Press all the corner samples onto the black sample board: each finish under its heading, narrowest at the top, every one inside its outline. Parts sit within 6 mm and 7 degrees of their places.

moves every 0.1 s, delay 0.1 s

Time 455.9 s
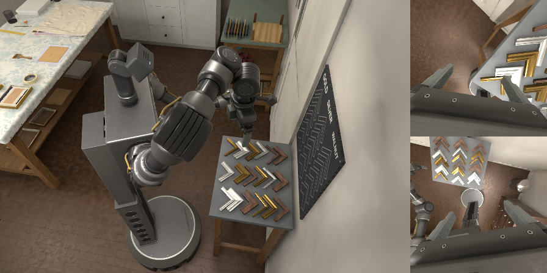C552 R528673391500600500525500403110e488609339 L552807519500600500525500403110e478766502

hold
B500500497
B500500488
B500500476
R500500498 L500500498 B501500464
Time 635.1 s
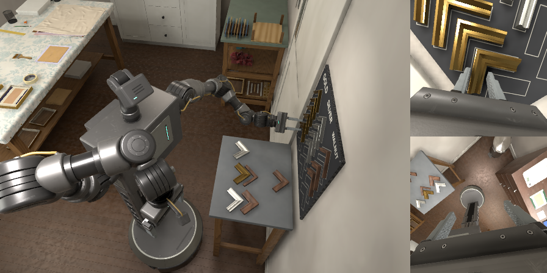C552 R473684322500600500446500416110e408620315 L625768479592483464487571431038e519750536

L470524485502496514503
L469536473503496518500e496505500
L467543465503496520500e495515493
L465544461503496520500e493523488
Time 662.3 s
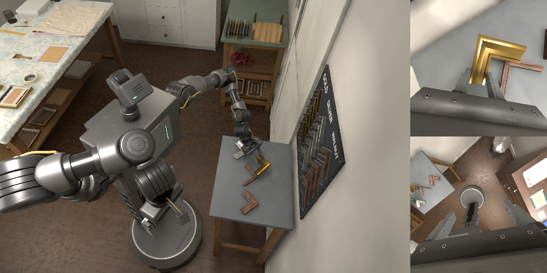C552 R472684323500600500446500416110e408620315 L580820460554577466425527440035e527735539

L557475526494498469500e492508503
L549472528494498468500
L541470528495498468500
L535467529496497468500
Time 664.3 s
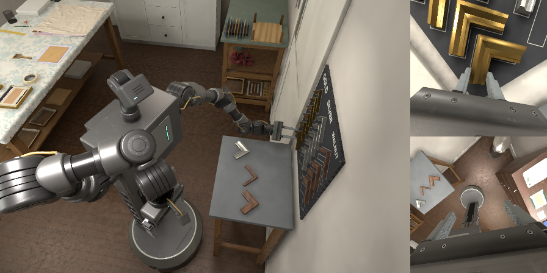C552 R473684322500600500446500416110e408620315 L627791482592482464487571430035e521761525

hold
L500500500
hold
hold
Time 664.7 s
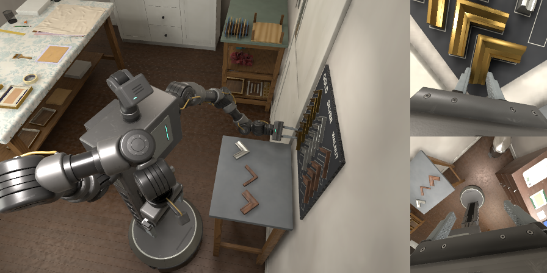C552 R472684322500600500446500416110e408620315 L627791482592482465487571430035e522761525

L501499500500499500509
L502499500
L502500499
L502500499
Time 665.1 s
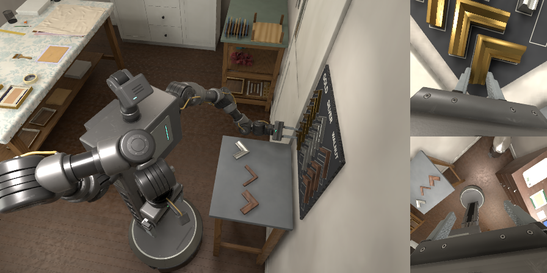C552 R472684322500600500446500416110e408620315 L628791482592482465488571430035e522761524

L503500499
hold
hold
hold
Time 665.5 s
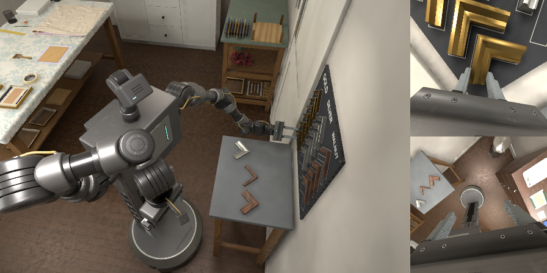C552 R472684322500600500446500416110e408620315 L628791482592482465488571430036e522762524

hold
L502500500500500500509
hold
L502500500500500500510
L502500499500500500508
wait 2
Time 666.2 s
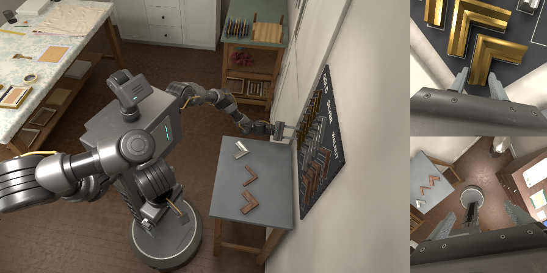C552 R472684322500600500446500416110e408620315 L629791482592482465487571430046e523762524

hold
hold
hold
hold
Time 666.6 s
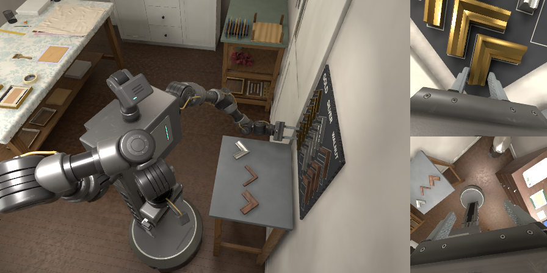C552 R472684322500600500446500416110e408620315 L629791482592482465487571430044e523762524

L486500503
L474501505500500502495e491489519
L474506502501502510500
L483512496502503518493
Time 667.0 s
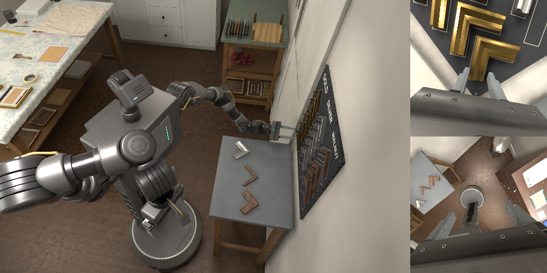C552 R473684322500600500446500416110e408620315 L622791483592485465485570430039e520760527

L488522488503504525500
L489531481504505528495
L486535476505505529500
L482535473506504530500
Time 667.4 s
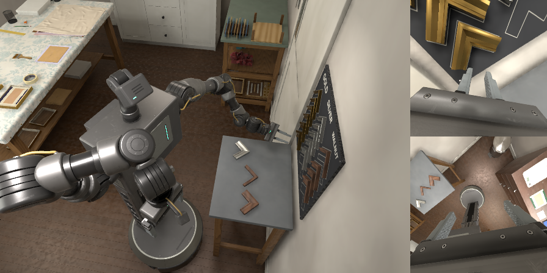C552 R472684322500600500446500416110e408620315 L617801478590519460458563435029e522747537

L476533471506503530500
L471531470507503530500
L465528469507503530500
L459525468508502530500
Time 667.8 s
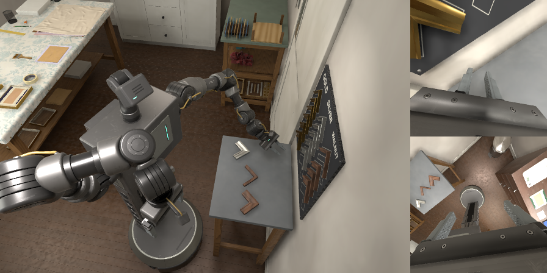C552 R472684322500600500446500416110e408620315 L607815466572557460432545442029e527739537

L451521466509501530500
L444516465509500530500e521506476
L438511467509498530500
L436508469510497529500
